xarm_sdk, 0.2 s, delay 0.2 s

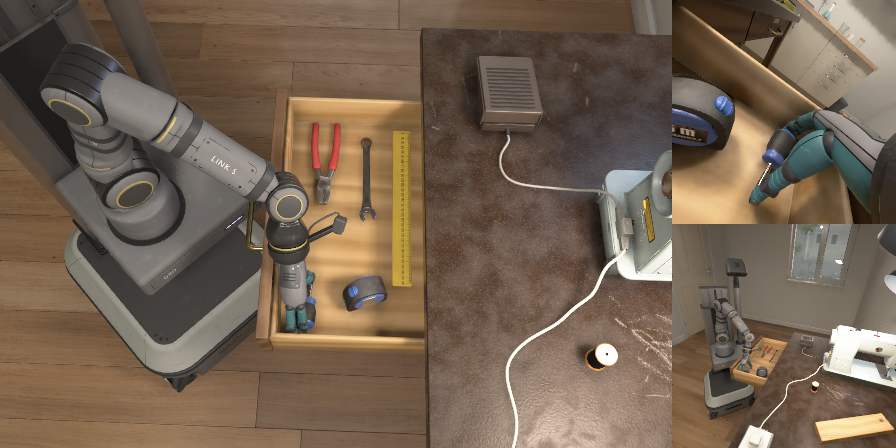R 420 91 25, 14 11 -98, 61 -79 0, 81, tips 12 -9 104, 18 84 105, 4 87 105. Camera 669 -76 1087, -28 26 -92, 68 73 0
arm.set_servo_cartesian([420.2, 91.2, 24.9, 179.8, -10.3, 37.8])
arm.set_gripper_position(850)
arm.move_thumb(12.4, -9.1, 103.6)
arm.move_index(17.9, 83.9, 105.0)
arm.move_middle(3.6, 87.0, 105.2)

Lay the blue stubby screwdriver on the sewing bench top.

arm.set_servo_cartesian([420.2, 91.4, 25.0, 179.9, -10.3, 37.8])
arm.set_gripper_position(768)
arm.move_thumb(12.4, -4.1, 104.6)
arm.move_index(18.0, 83.8, 105.0)
arm.move_middle(3.7, 79.0, 105.2)
